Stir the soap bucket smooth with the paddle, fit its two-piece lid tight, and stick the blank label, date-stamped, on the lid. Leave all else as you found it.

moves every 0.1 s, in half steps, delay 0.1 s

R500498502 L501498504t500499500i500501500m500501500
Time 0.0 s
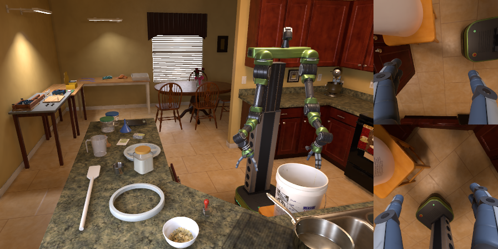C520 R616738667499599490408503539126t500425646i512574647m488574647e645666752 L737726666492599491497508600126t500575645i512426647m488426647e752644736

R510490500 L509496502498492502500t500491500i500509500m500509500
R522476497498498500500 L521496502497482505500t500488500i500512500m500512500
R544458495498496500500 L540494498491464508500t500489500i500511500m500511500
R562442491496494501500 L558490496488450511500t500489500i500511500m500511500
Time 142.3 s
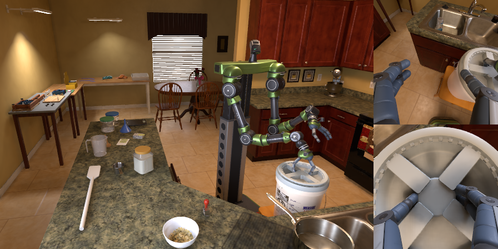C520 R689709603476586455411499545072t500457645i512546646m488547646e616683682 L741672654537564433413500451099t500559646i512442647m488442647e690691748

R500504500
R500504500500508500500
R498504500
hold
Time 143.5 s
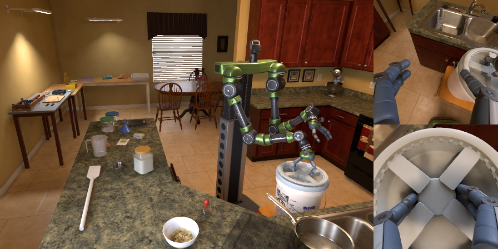C520 R689708603471586458417499555080t500453645i512551647m488551647e620681681 L741672653537564433413499451099t500559646i512442647m488442647e690691748

R489452506500442498500i500505500m500505500
R487464505500412498500i500500499m500499500
R486476501500388500500i500498500
R487488499500376498500m500498500
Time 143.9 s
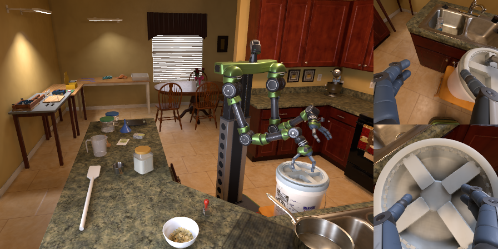C520 R688702603487587452404500526095t500443645i512556646m488556647e615684682 L741672654537564433413499451099t500559646i512442647m488442647e689691748

R489492496500370498500t500501500
R493498495500368498500
R495500495499368496500
R497512495499380496500
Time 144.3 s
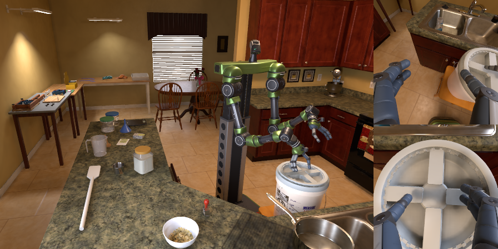C520 R687701602520587455409499458094t500444645i512556647m488555647e607686680 L741672653537564433413499451099t500559646i512442647m488442647e689691748

R497524496501398496500
R498538498502432498500
R498542500
R498534502
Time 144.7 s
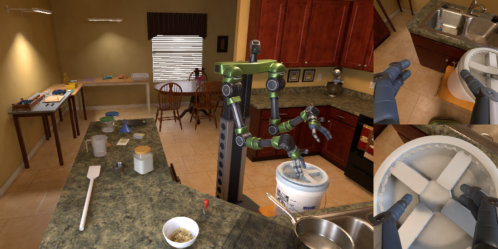C520 R688705602541586471443500418094t500444645i512556647m488555647e607683672 L741672653537564433413500451099t500559646i512442647m488442647e689691748

R496520503500496500500
hold
hold
hold
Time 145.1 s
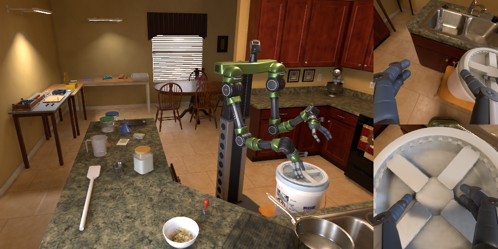C520 R687709602542586473446500416094t500444645i512556647m488555647e606683671 L741672654537564433413500451099t500559646i512442647m488442647e689691748

Rt500504500i500496500m500496500
Rt500505500i500495500m500495500
Rt500505500i500495500
Rt500505500i500495500m500495500
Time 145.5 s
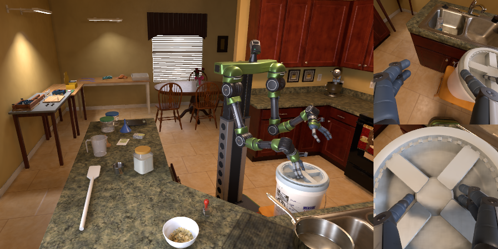C520 R687709602542586473446500416087t500448645i512552647m488552647e606683671 L741672653537564433413500451099t500559646i512442647m488442647e689691748

Rt500505500i500495500m500495500
Rt500505500i500495500m500495500
Rt500505500i500495500m500495500
Rt500499500i500495500m500499500
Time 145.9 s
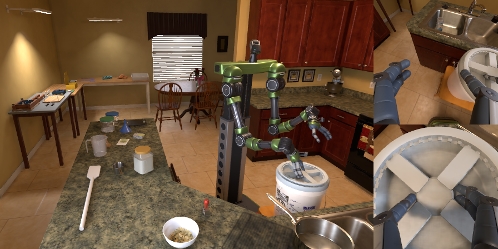C520 R687709602542586473446500416078t500452645i512547647m488547647e606683671 L741672653537564433413500451099t500559646i512442647m488442647e689691748

Rt500499500i500495500
Rt500507500m500495500
Rt500521498i500488499m500486499
R500498502t500532494i500479497m500477497
